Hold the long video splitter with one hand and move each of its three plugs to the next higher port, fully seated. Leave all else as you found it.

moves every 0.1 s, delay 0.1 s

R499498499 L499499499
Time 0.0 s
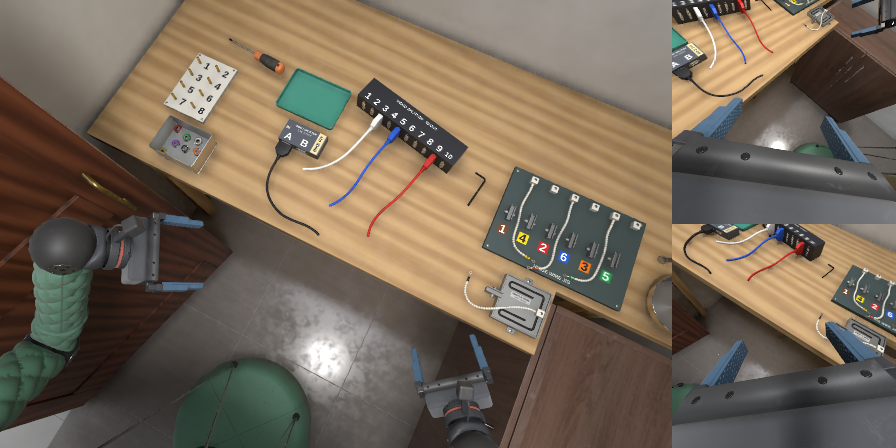C575 R557708240498560580593471524110e519738094 L436684282575566506509498400110e329745236

R499495499 L499496499
R499489499e502491503 L498489500e501491502
R499480500e502483503 L498481500e501482501
R498473500e503477503 L498474499e501476502
R498473499e504478503 L499473498e502477504
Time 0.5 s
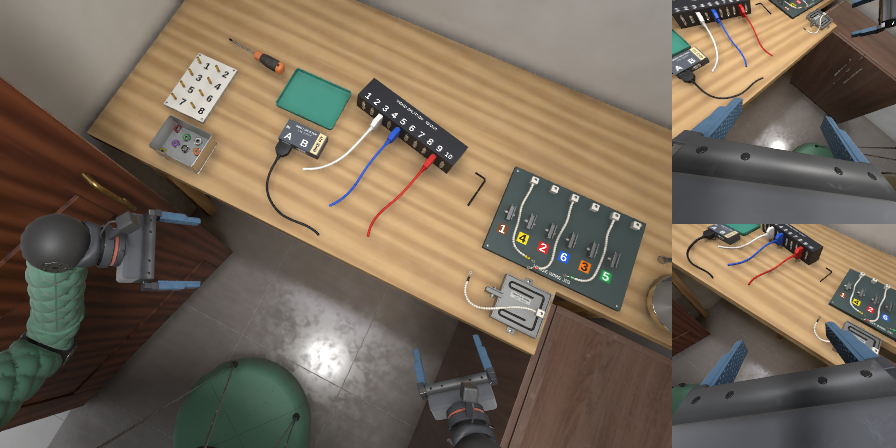C575 R557702240498559580593471524110e520734094 L436679282575566506509498400110e329741237

R499475499e503478503 L499474499e502477504
R499480499e500479501 L499480500e500479498
R499487499e497483500 L498488500e498484494
Le498492495
hold
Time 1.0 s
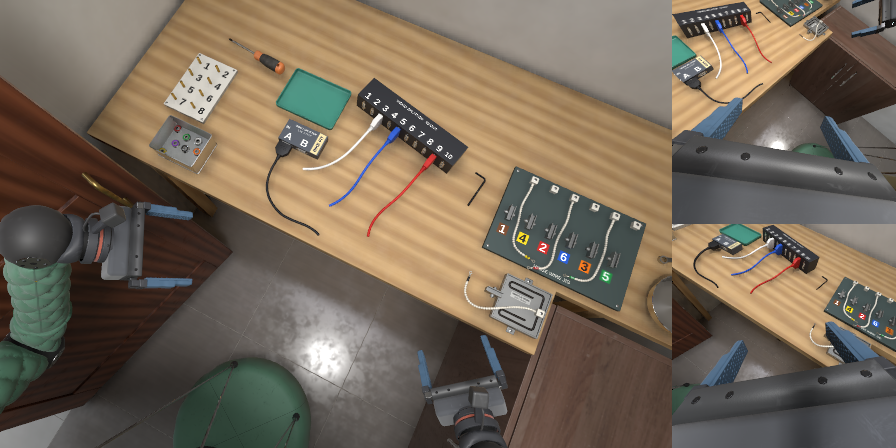C575 R557692240498560580593471524110e520723094 L436669282574566505509498400110e329730236

hold
hold
hold
R499499506500499500500 L511500501503501496500
R499501513500498500500 L524501504507502492491
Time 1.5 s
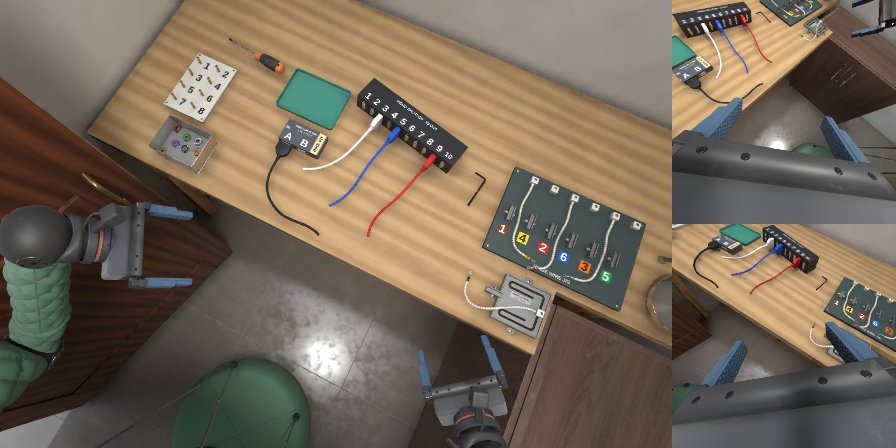C575 R557693240498560580593471524110e519723094 L437669282575566506509498400110e329730236

R500504521499497501500 L538504507510503487500e520512479
R501506527499496502495 L546505509513504483482e525515471
R502505532499495502500 L552507510515503481500e527517466
R502506533499495501500 L552506511516502480491e527514467
R501506533499495501500 L548506511515501480500e526512467
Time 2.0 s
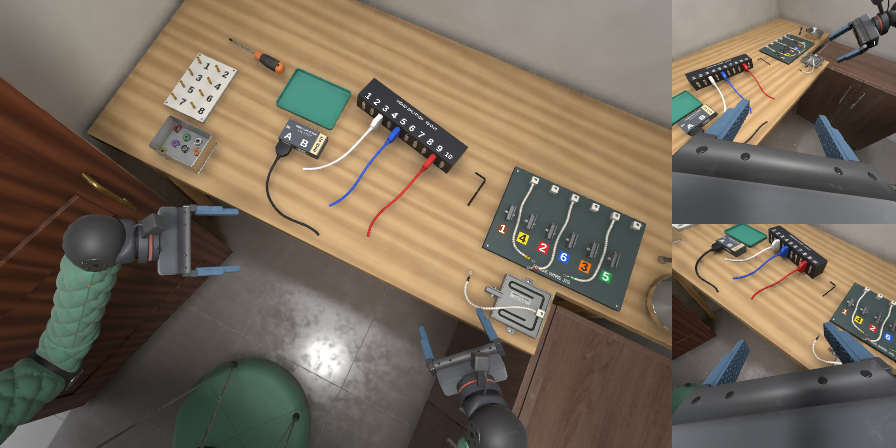C575 R558696253491561579591474531105e528723104 L460672287590543513505518402083e339736225

R501505533499495502496 L544507510515500480490
R501505533499495502500 L538507510514499482500
R501505533499495502500e517500535 L535507510513498483491
R501505532499495501500e515500535 L531506510511497484500
R501505531498496501496e514499534 L528507510510496485491
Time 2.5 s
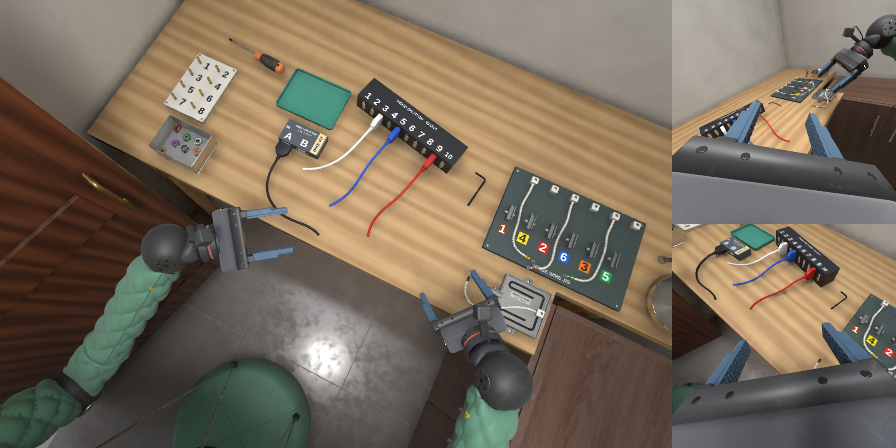C575 R559700271482562576589478539101e537723120 L481676293598509520515539409064e349740212

R501505531498496501500e514498533 L525508510509495486500
R501504531499496502497e513498533 L522508509508495487491
R502504530499496502500e511498532 L518508509507495488500
R502504529499496501500e509498532 L515507510506494490491
R501504530499496501500 L513508511505493491500
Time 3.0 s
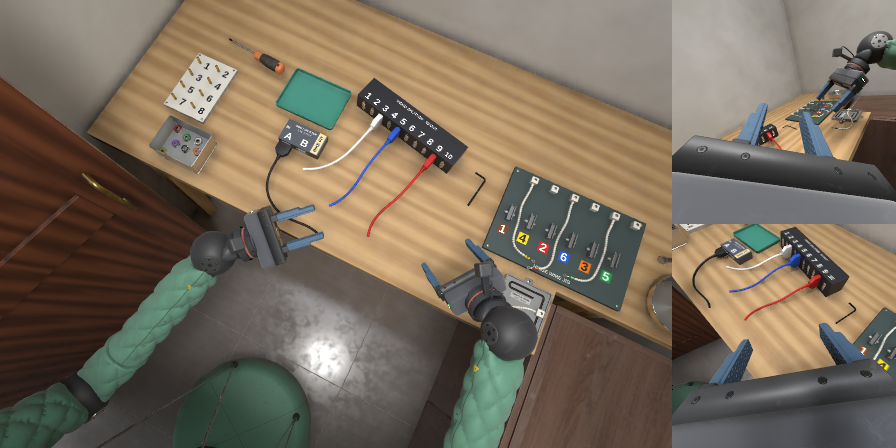C575 R561703288474563573586481547094e544723136 L494681299595483527532546417037e354741208

R501505529499496501496 L512509510503493491491
R501504529499496501500 L511509511502493492500
R501504529499496501500e506496534 L510509511501493493500e506498511
R501503529499497501500e504496535 L509510512500493495500
R501504528499497501500e503495534 L509510512498492495500
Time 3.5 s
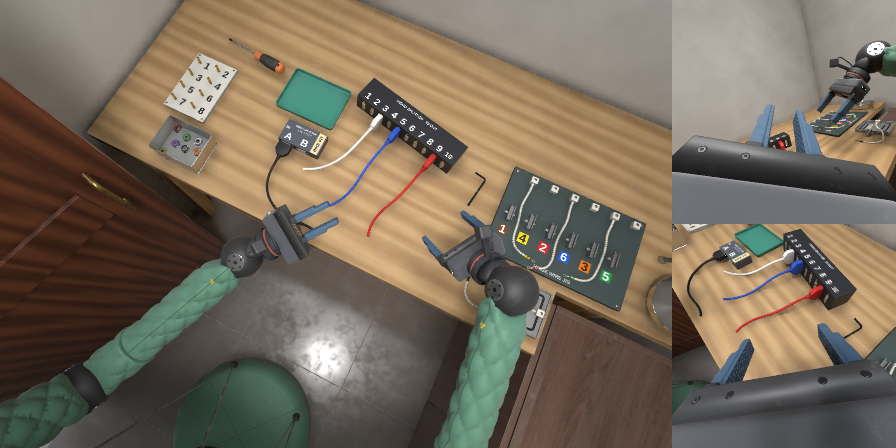C575 R562707304467564569583484554090e548720152 L501687305587469538548544424028e354740213

R501503528499496501500e504494534 L509510512497492496500e538503476
R502503528499496501500e504493535 L510511512497492497500e540502476
R501503529499497501500e503493536 L509511515496492498500e535500483
R501503530498497501500e502492535 L510511515494492499500
R500503530498496501500e502491536 L511511516492492499500e504496525
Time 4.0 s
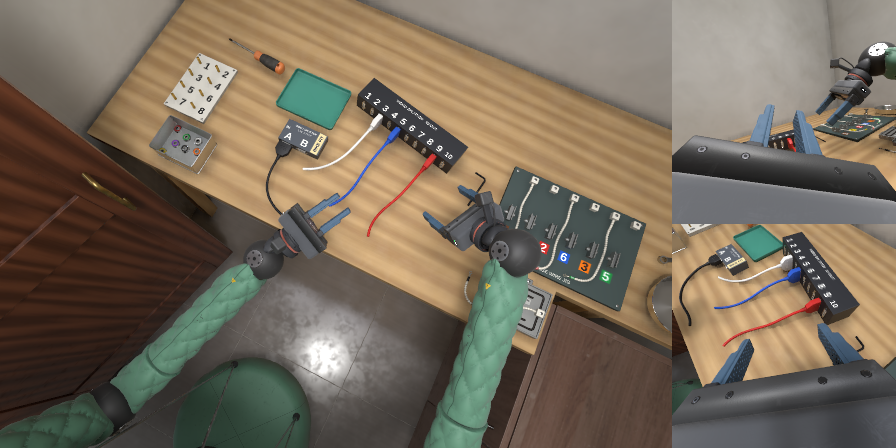C575 R563710319462565566580488559090e549718168 L506693312579467551561537430028e370741202

R500503530499496501500e502490536 L513512517491492500500e483491557
R500504530499497501500e500490535 L514514518490492501500e477486572
R501503531499497501500e500488537 L515515520489493502500e488483566
R501503530498496501500e500486538 L518516519488493503500
R502502530498496501500e499485539 L523516519487493505500
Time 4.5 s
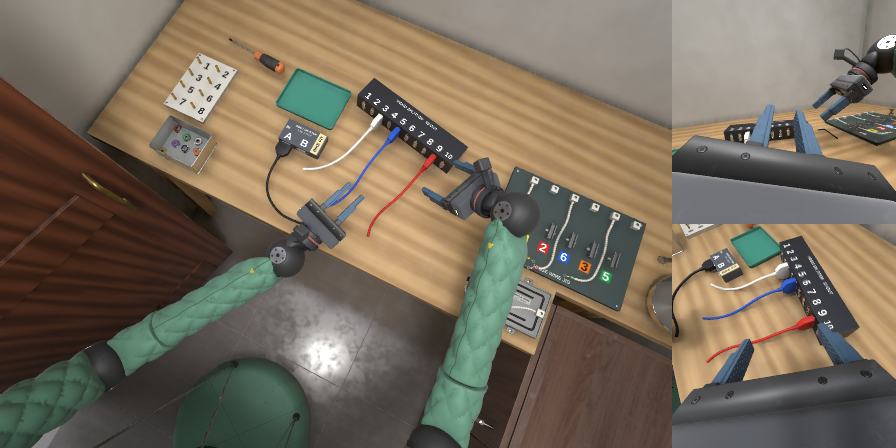C575 R563713336455566561576491565090e550713185 L514701323572478566570526433028e365737225

R501503529499497501500e498484539 L526516519486494506500
R500503531499497501500e497483540 L528516521484495506500
R500503533498496501500e497479543 L531517522482495507500
R500503533498496500500e496477545 L534519523481495508500
R500503534498496501500e495474546 L539519524479496509500
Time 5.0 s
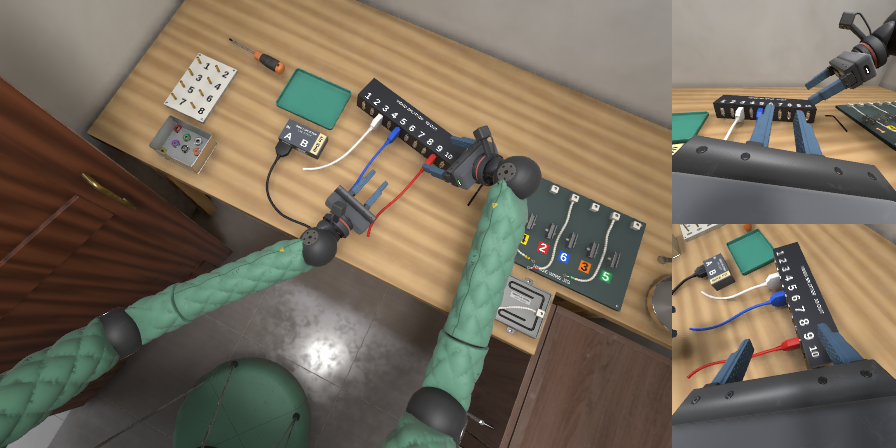C575 R564716352450567555571496571090e549705203 L529711334565505576575515435028e376728243

R500503534498496501500e494472547 L543519524478497509500
R500503531499496501500e494470546 L543518523479498509500
R499501529499496501500e493468544 L542515520480499509500
R500501521 L533512515483499508500
R498499515499499500500 L524507510487500506500
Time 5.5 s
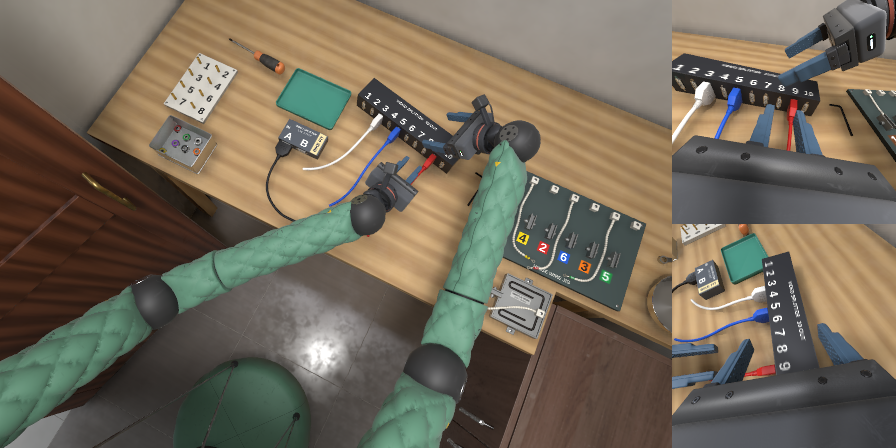C575 R565718369444567549565499576090e547693223 L551721347558541570576503435028e400712259

R499498507 L513503505493500503500
hold
L499498498
R499498499
R499498500
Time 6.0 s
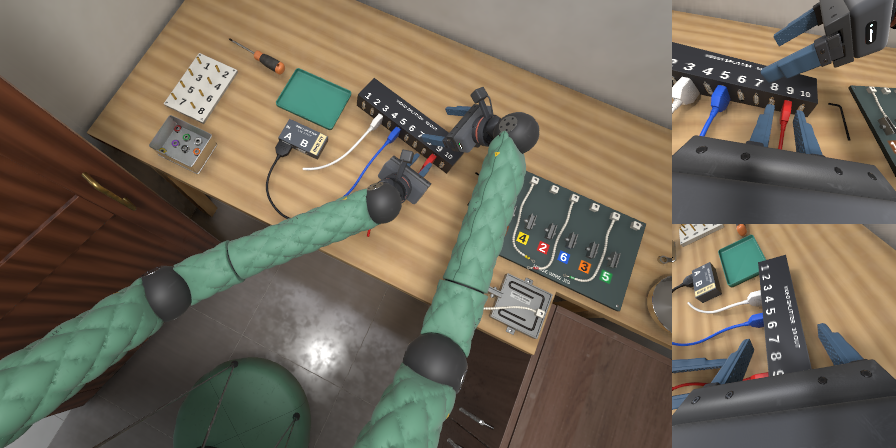C575 R565719372444567548565500576090e546689228 L556723349556550566576500436028e409706263

hold
hold
hold
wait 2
L498497499
R498496498 L497496498
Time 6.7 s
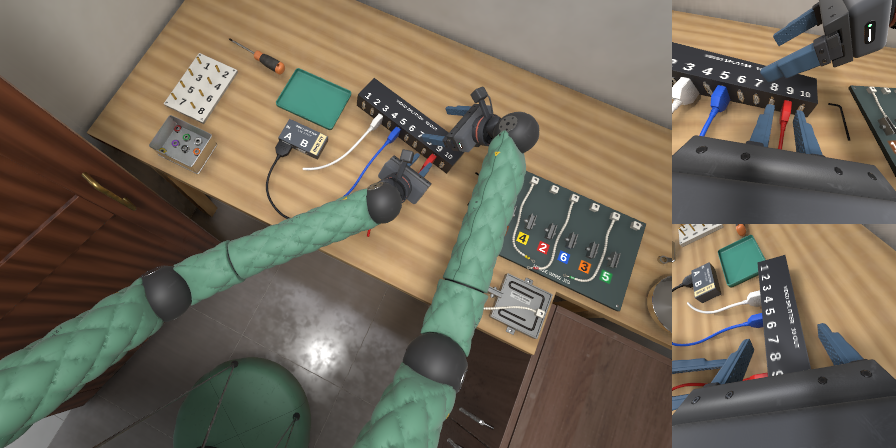C575 R565719373444567548565500576090e546689228 L556723349556550566576500436028e409706263

hold
hold
R498497499
hold
R498498499 L499498499500500500496
R499502497 L501502500
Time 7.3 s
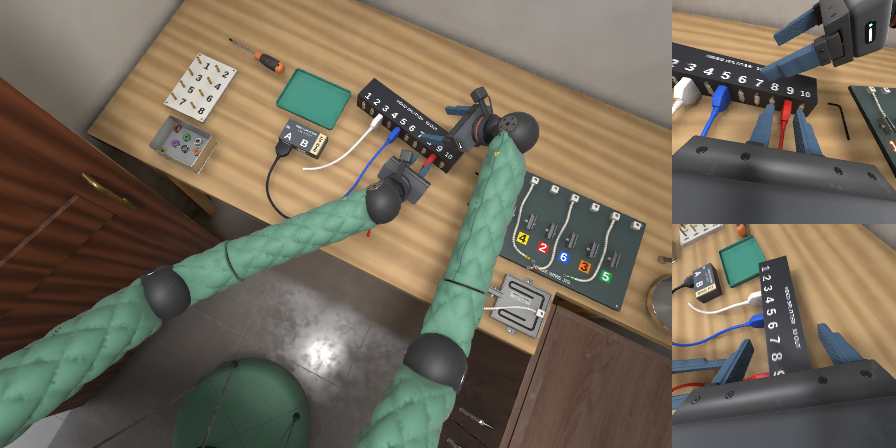C575 R565718372444567548565500576090e546689228 L556723349556550566576500436028e408706263

R499507495 L504507501
R499514495 L507514503500501500500
R498520496500500500492 L509519505
R497524498 L510521507
R496524500 L511520508
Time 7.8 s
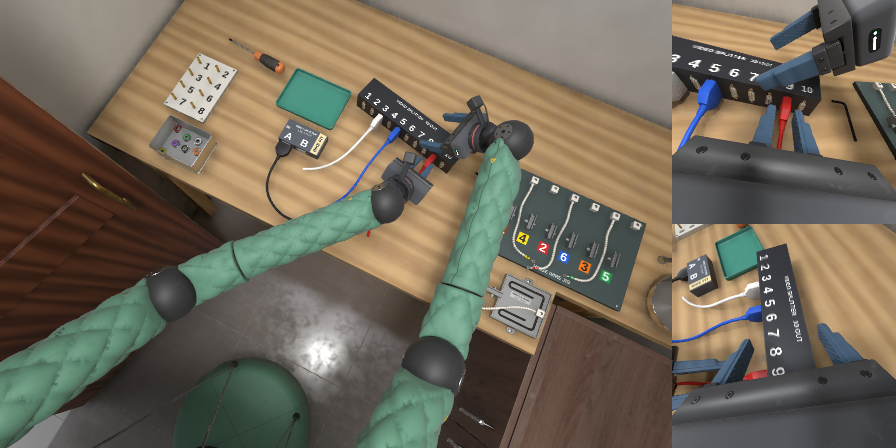C575 R564727371444567548565500576082e545691227 L560731351556550566576500435024e413704263

R496519501 L508516507
R496513500 L504511506
R497505499e493492514 L502504502e516491498
hold
hold
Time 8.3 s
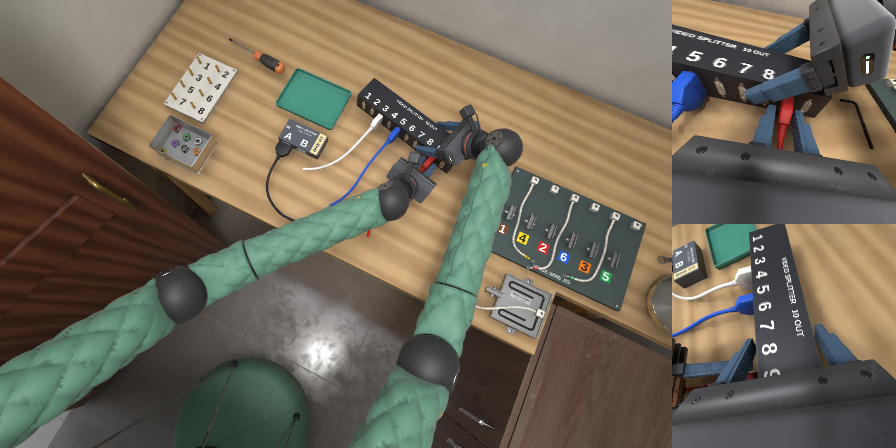C575 R563734371443567548565500576082e543692227 L564737354556550566576500435024e418701262

R499497499500500500460 L498498500500500500476
R499498499500500500460
R499498499500500500460
R499498499500500499490
R499498499500500499490
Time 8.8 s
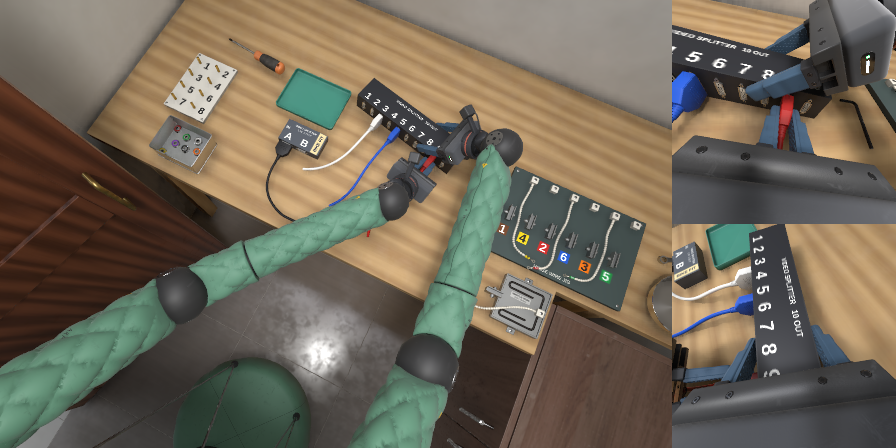C575 R563734371444567548565500576072e543692228 L564737354556550566576500435014e418701262

R499498499500500500490
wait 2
L497498497
L495498494
L492498492
L490498489
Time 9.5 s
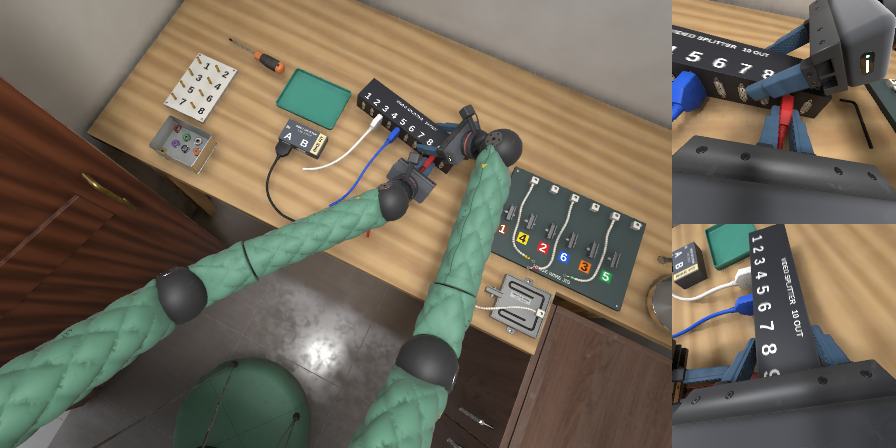C575 R563734371444567549566500576072e543692227 L563737354556550566576500435014e418702262

L489498488
L492498489
L499498490
L505499489
L510498489
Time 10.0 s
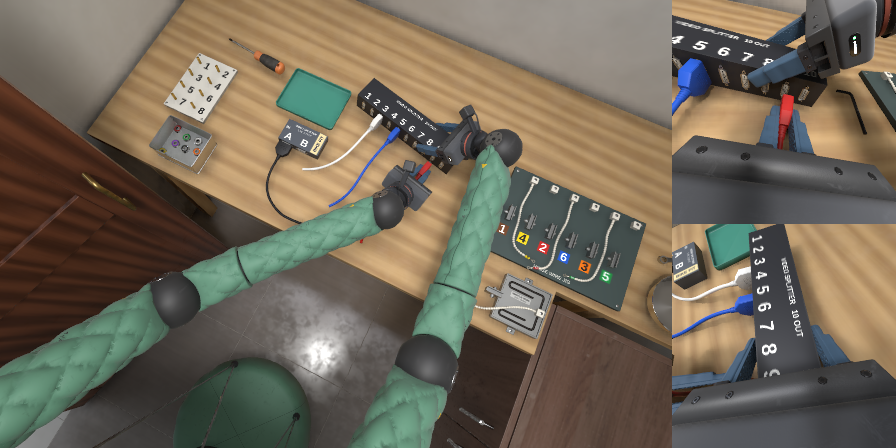C575 R563734371444567548565500576072e543692228 L561737348556550566576500435014e413705260

L512498491
L510497495
L506497498
L503498500
hold
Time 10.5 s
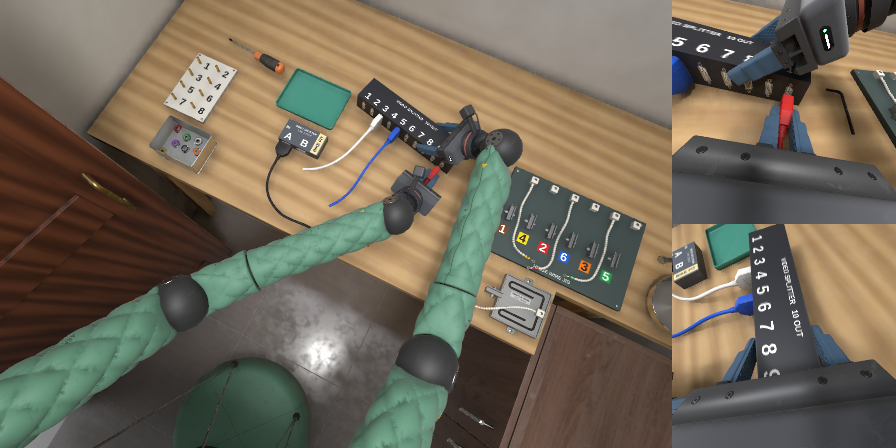C575 R563734371444567548565500576072e543692228 L566737346556550566576500435014e418704258

hold
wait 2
L501497502
L504497504
L504497505
L502497504
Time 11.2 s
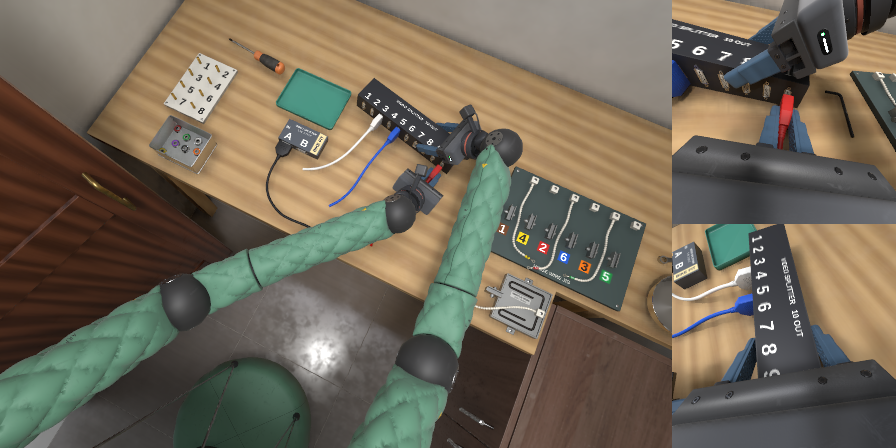C575 R563734371444567548565500576072e543692228 L568737347556550566576500435014e421702259

L501497504
R498498498 L503498504
R497498497500501499500 L503498505
R496498496500502500500 L504498506
R495498495500503500500 L505498507
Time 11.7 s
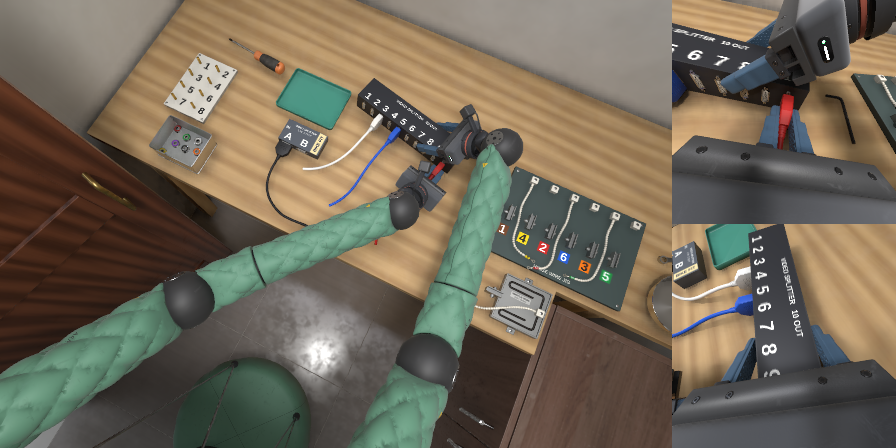C575 R564734372444567548565500576072e543692228 L569737348556550566576500435014e422700259

L506498508
hold
hold
R496500496499501501500 L501497503
R497499497499500501500 L498497500
R498500498499499501500 L497497499
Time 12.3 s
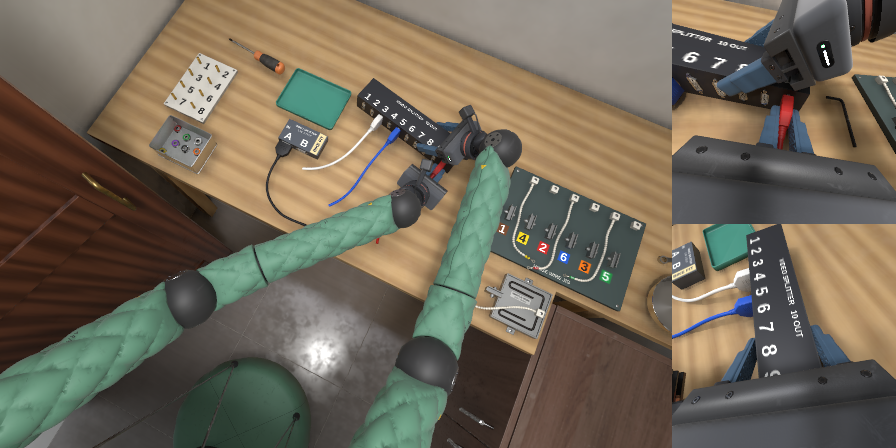C575 R563733372445567550566498575072e543693227 L570737349556551565576500435014e423699260

L497497498
R499499498499499500500 L497497497
hold
hold
hold
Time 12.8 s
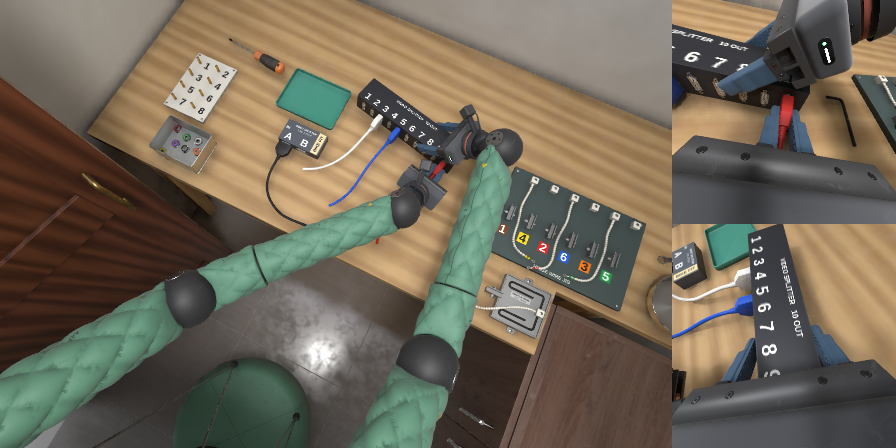C575 R564734371444567548565500576072e543692227 L570737349556550566576500435014e423700260

L498497499500500500500
hold
hold
R498498499
L498497499500500500500
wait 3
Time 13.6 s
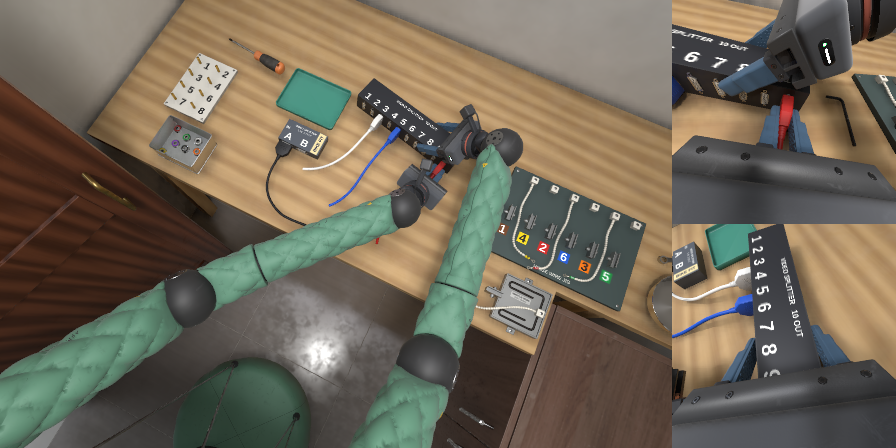C575 R564734371444567548565500576072e543692228 L570737349556551565576500435014e423699260

R498498499501500499511 L498498499500500500514
hold
hold
R499498499500500500500
R499497499 L498496498501500499500
R499495499 L496491496
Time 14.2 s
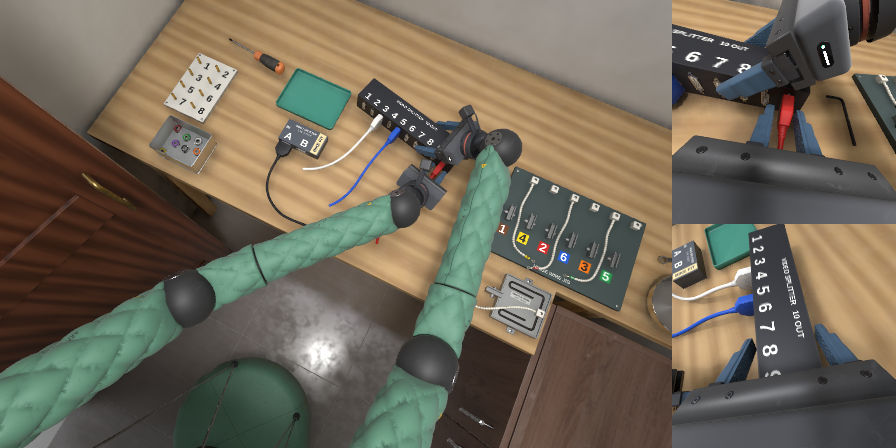C575 R563734371444567548565500576083e543692227 L569737349556551565576500435028e423700260

R499493499 L492485493
R499490499 L487478491
R499487499501499501507 L481476493
R499484498 L473478502
R499484498 L468485513
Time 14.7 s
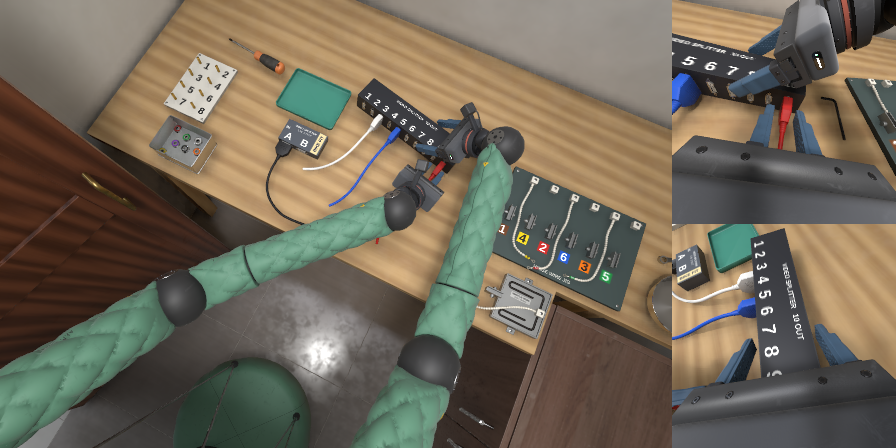C575 R563730371443566548565500576083e544692227 L563729346556550565576500435028e413704262

R499485499 L466492521e480501512
R499485499501500501500 L466496525
R499485498 L468499526500499499500
R499486498501500501500 L469500527
R496490501 L471500524
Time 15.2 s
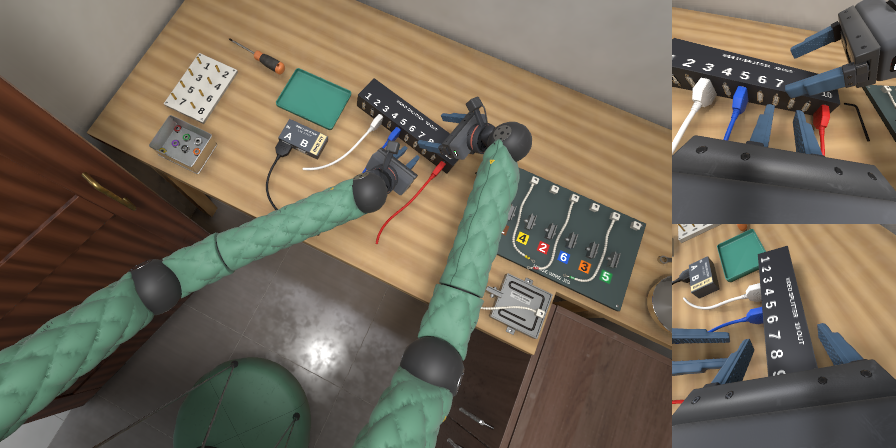C575 R564724371442565549565500576090e545691226 L548726357556550566576500435028e402706267

R494495503 L473500523
R493499504 L479500517
R495500503501500500500 L486499512
L492499505
hold
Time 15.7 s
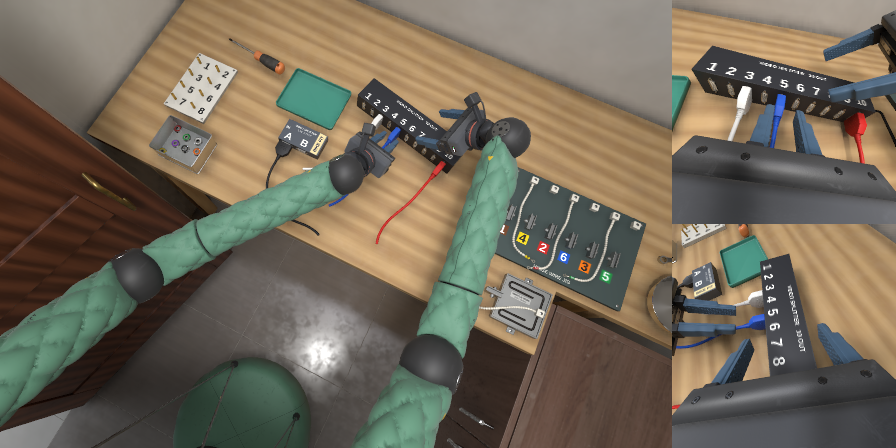C575 R562722373442565549564500576090e545691227 L536727367556550566576500435028e392705273

hold
L499498499
R498498499
hold
hold
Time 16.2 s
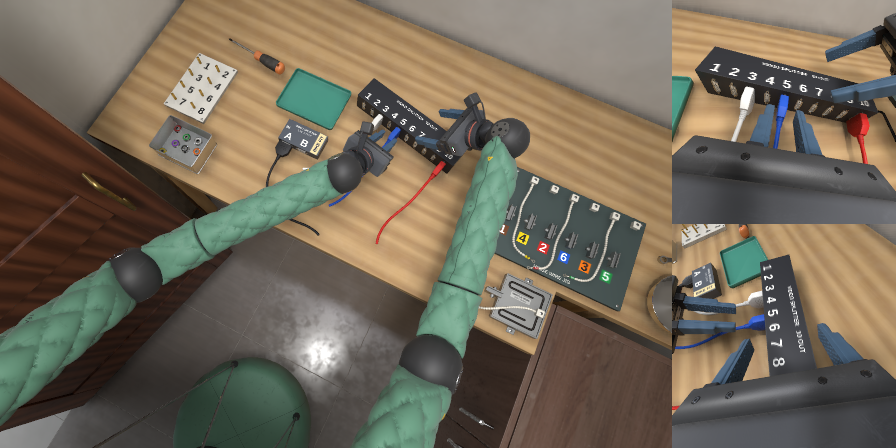C575 R561723373442564550564499576090e544691227 L536727367556550566576500435028e392705273

hold
L499498499
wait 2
R499498499
L500499499
hold
L499498499
hold
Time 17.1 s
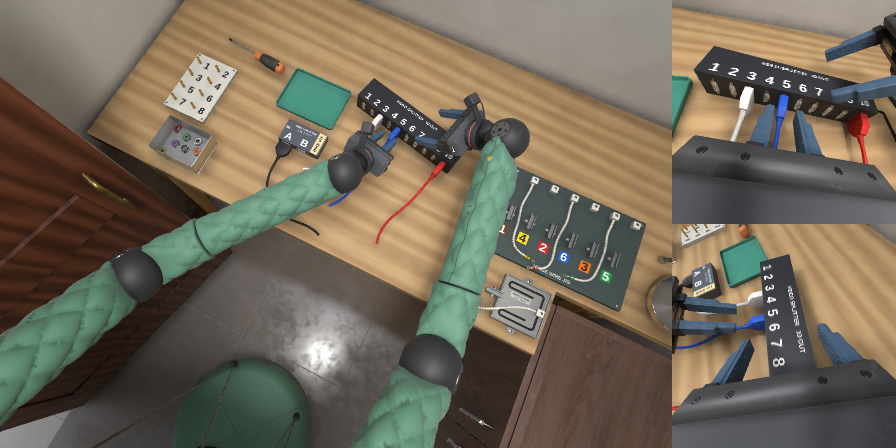C575 R562723373442564550564499576090e544691227 L536727367556550566576500435028e392705273

R498500500 L500500501
R498503501 L501503502
R497508502 L504508504500501500500e516494499
R496513502500500500492 L506511506
R496516502 L507514508
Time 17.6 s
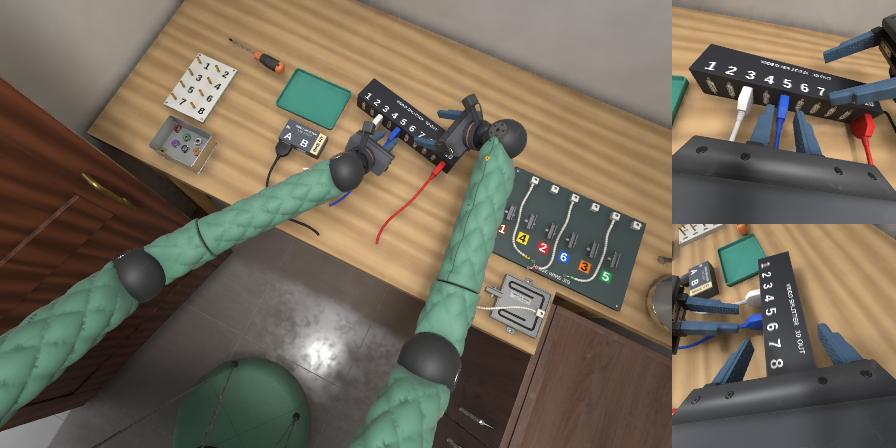C575 R561726374442564550564499577090e544691228 L538730369557550565576500435028e394704272

R497517501e490492517 L506514509
R497514501500501500500 L506512507
R496510500 L505508505
R497504499 L502503503
R498501498
